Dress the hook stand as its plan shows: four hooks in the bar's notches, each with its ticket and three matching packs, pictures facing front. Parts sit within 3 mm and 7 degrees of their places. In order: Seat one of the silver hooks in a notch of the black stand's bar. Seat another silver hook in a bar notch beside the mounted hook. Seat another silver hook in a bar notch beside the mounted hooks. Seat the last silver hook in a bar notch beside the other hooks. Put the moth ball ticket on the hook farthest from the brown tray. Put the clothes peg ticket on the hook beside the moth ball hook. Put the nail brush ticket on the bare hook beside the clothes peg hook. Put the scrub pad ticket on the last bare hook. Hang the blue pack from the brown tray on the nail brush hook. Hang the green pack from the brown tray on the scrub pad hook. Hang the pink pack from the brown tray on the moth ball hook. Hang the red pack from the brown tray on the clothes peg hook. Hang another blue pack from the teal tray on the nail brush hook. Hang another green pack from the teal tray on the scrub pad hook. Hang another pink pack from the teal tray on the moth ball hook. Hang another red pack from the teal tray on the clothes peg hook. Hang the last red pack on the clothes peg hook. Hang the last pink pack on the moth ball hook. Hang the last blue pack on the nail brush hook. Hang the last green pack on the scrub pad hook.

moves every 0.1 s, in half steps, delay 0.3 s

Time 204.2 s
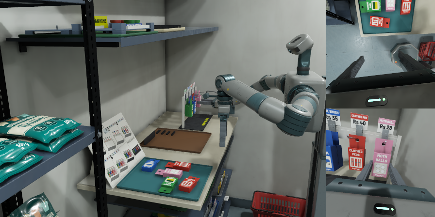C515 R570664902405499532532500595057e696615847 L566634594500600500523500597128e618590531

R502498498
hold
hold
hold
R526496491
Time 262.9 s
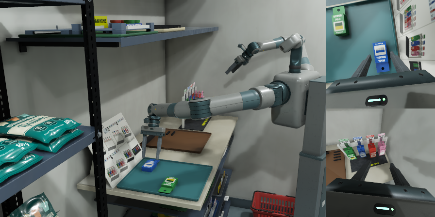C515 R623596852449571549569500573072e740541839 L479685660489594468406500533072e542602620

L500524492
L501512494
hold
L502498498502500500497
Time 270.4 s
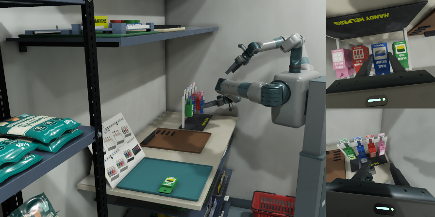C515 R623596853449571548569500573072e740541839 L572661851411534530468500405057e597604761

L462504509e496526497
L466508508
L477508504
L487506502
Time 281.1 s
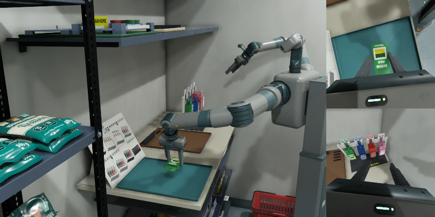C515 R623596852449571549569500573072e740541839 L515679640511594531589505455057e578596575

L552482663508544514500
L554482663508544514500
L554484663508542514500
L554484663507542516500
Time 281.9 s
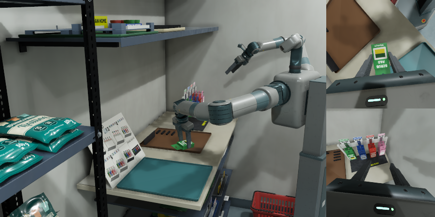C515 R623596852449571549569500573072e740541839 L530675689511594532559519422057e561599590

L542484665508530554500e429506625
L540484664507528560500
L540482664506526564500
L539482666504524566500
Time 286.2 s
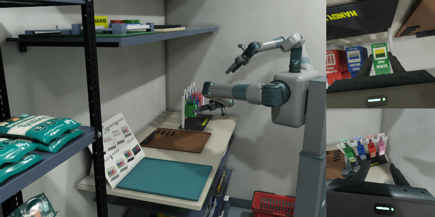C515 R623596853449571548569500573072e740541839 L555664831410532531468501405057e573607746

hold
L500496498
L500496500498498500500
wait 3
L501498496
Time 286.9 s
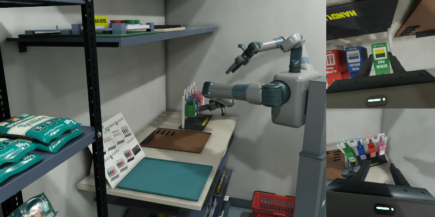C515 R623596852449571548569500573072e740541839 L555663831410532530468500405057e573606746

hold
hold
L501498496502502500515
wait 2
L498498498500500500500
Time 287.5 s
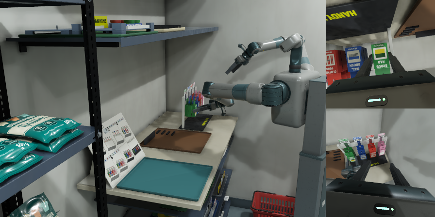C515 R623596852449571548569500573072e740541839 L555663832410533529469500405057e574606746

hold
hold
hold
L520498490
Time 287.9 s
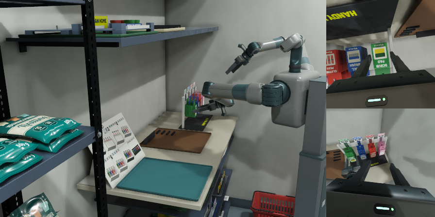C515 R623596852449571548569500573072e740541839 L555664831410532530468500405072e573606746

L540496483
L561492477
L572486473500500500540
L577474472500500500540
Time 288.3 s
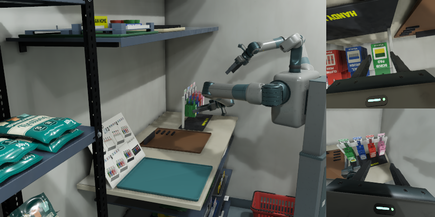C515 R623596853449571548569500573072e740541839 L556664831410532530468500405072e573606746

L577464470500498500540e523484519
L566460474500498500518e519478516
L553464480
L531476486
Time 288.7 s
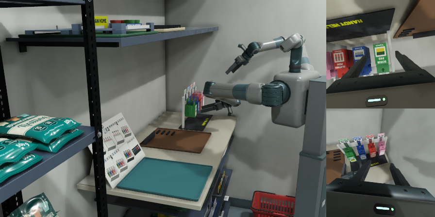C515 R623596853449571548569500573072e740541839 L567661827411533531468500405117e576606747

hold
L505494495
hold
hold
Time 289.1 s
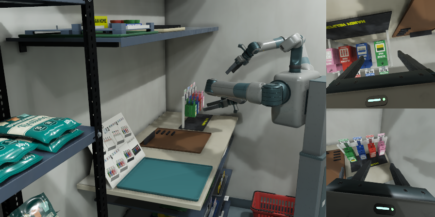C515 R623596852449571548569500573072e740541839 L575656825410533530468500405128e578603750

hold
hold
hold
hold
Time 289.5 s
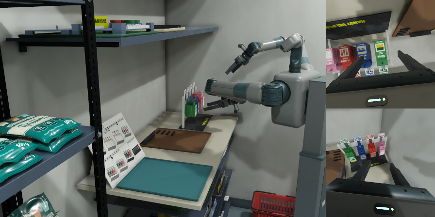C515 R623596853449571548569500573072e740541839 L576656824410533530469500405128e579603750

hold
hold
hold
hold
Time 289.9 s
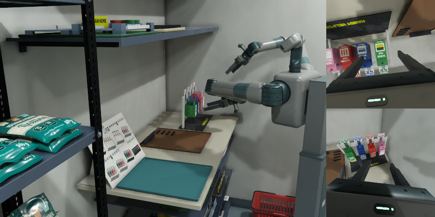C515 R623596853449571548569500573072e740541839 L576656824410533530469500405128e579603750

done
